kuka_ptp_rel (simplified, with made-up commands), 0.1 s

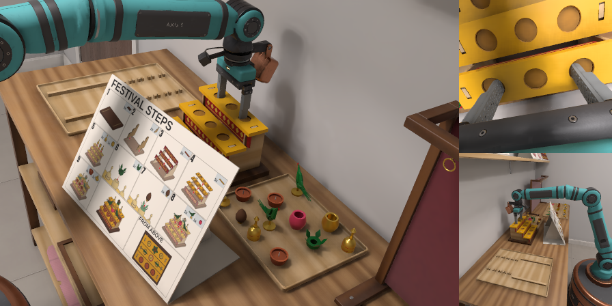R joints -21 21 77 0 81 2, 815 297 916, 0 0 -100, -33 94 0, 97. Base. Camera 520 -745 1543, 23 78 -59, 97 -21 10

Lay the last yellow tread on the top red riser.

GRIP(108.2)
